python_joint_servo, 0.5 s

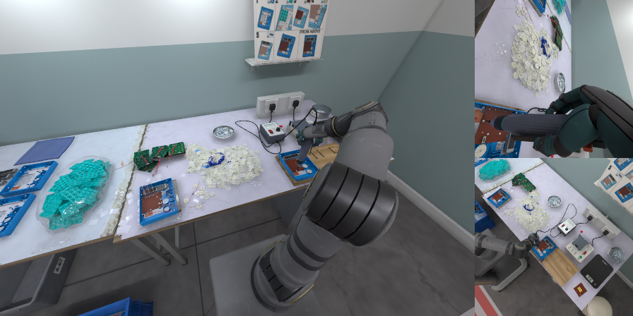R joints 78 2 23 98 44 72 -125, 384 -257 186, 34 -29 -90, 64 77 0, 32, tips 13 14 105, 21 59 106, 5 59 106. Torso joints 339. Base. Head -17 45. Camera 17 134 573, 68 -21 -71, -29 -96 0
arm.servo_j([1.363, 0.036, 0.409, 1.708, 0.766, 1.256, -2.181])
arm.gripper.move(0.032)
arm.move_thumb(0.013, 0.014, 0.105)
arm.move_index(0.021, 0.059, 0.106)
arm.move_middle(0.005, 0.059, 0.106)
torso.move(0.339)
base.move(0.000, 0.000, 0.000)
head.move(-0.298, 0.787)

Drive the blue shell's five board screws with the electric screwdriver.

arm.servo_j([1.363, 0.035, 0.407, 1.725, 0.771, 1.246, -2.195])
arm.gripper.move(0.017)
arm.move_thumb(0.012, 0.025, 0.103)
arm.move_index(0.019, 0.054, 0.104)
arm.move_middle(0.005, 0.055, 0.105)
